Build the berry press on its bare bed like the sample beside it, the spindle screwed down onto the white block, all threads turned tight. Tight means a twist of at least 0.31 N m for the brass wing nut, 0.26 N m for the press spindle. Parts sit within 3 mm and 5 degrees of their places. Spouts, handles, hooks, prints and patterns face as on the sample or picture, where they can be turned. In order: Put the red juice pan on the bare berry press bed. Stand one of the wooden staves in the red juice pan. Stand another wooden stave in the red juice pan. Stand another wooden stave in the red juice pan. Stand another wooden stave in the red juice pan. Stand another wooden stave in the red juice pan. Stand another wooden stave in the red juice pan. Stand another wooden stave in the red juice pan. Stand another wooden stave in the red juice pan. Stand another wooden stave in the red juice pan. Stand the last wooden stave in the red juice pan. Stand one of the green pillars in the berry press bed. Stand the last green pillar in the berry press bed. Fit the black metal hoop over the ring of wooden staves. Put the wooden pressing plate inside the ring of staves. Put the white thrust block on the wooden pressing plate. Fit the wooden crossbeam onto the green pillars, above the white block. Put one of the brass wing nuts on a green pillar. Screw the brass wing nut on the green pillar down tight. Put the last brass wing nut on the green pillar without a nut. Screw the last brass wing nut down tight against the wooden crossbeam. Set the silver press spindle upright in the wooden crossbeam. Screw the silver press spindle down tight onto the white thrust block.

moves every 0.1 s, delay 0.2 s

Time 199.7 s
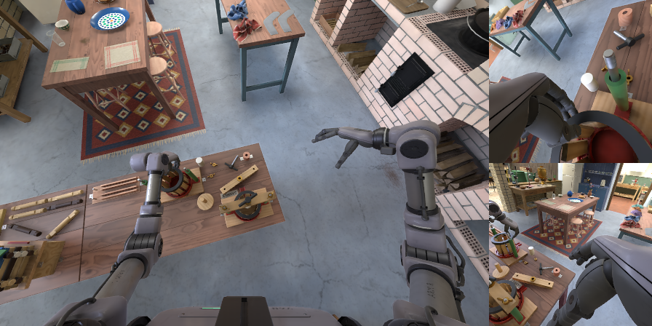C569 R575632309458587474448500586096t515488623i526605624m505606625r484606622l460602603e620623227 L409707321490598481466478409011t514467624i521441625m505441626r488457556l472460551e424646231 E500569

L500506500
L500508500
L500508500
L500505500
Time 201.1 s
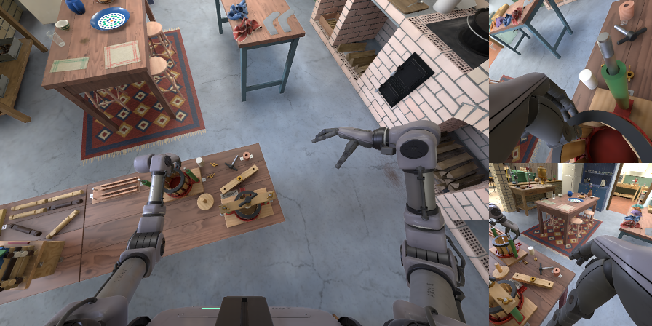C569 R575632309458587474448500586096t515488623i526605624m505606625r484606622l460602603e620623227 L409711321489597480466478409015t515469625i522439625m505440625r488457556l472460551e425646232 E500569

L500490500501500499500t500507500i501493500m500493500r500501503l500501502
L500482499501501499500t500508500i501490500m500490500r500502506l500501504
L500476493501503499500t500509500i501489500m500488500r500503507l500501504
L501474485502505498500m500492500r500502506l500501505
L502482472503506497500r500501504l500501504
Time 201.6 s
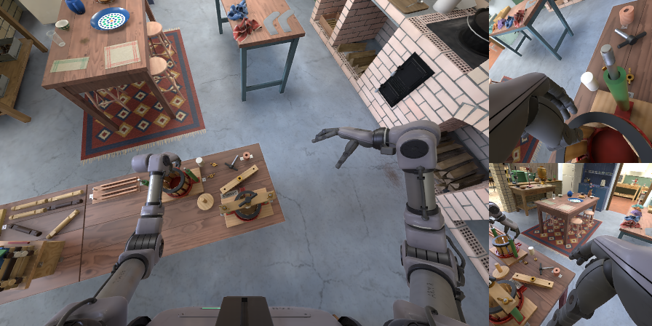C569 R575632309458587474448500586096t515488623i526605624m505606625r484606622l460602603e620623227 L409705320490598482465479409030t515477625i522431625m505432625r488459560l472461554e422647229 E500569

L503492462503507497500l500501504
L506501451503508496500l500501502
L511506447504509496500r500500501
L520509450504509496500
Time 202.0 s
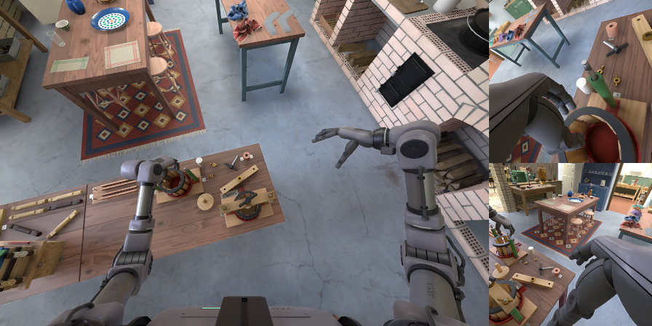C569 R575632309458587474448500586096t515488623i526605624m505606625r484606622l460602603e620623227 L411699307492599487455485412041t515481625i523426625m505426625r489460565l473462559e413647210 E500569

L530509459504509495500
L542509470504509495500
L549509479504509496500
L551512486504509496500
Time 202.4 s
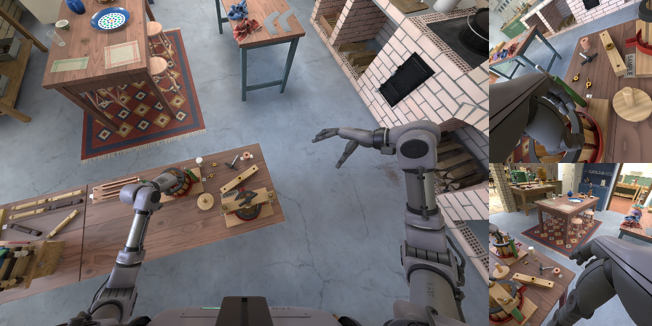C569 R575632309458587474448500586096t515488623i526605624m505606625r484606622l460602603e620622228 L421702288496600495443493418041t515481625i523426625m505426625r489460566l473462559e414646191 E500569

L544516490504508496500
L531523494504507497500
L519528497503506497500
L509525498
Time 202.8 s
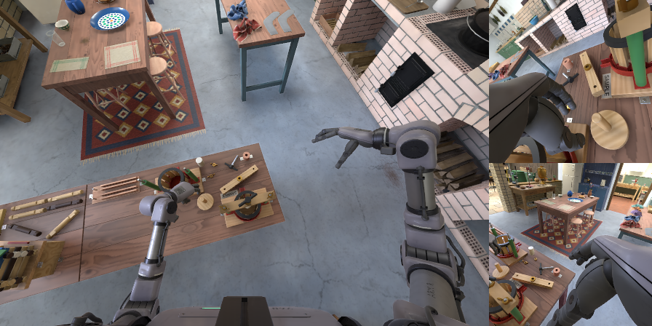C569 R575632309458587474448500586096t515488623i526605624m505606625r484606622l460602603e620623227 L441708282501600501433502426041t515481625i523426625m505426625r489460566l473462559e432651186 E500569

L502518500501502499500
L500510500
hold
hold
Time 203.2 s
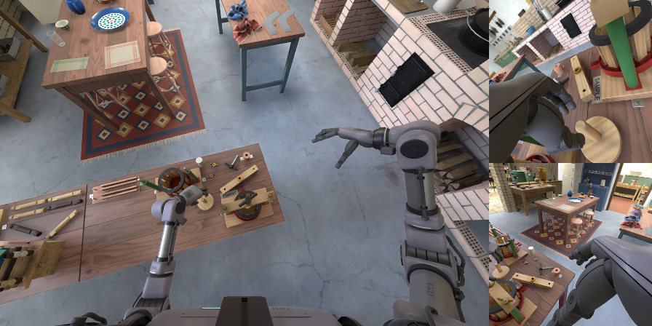C569 R575632309458587474448500586096t515488623i526605624m505606625r484606622l460602603e620623227 L445718282504600503429505429041t515481625i523426625m505426625r489460566l473462559e434651188 E500569

hold
L499503500t500495500i500504500m500504500
L499507500t500494500i500505500m500505500
L500509501t500494500i500505500m500505500
